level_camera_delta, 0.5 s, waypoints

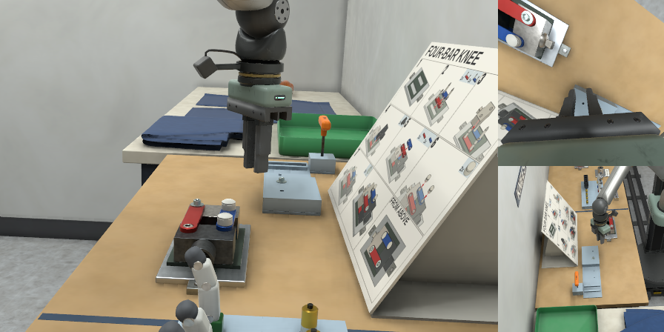R 18 204 810, 0 100 0, -51 0 86, 21. Camera 282, 1 25 97, 100 -4 0

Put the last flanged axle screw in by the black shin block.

R530507551500386500500
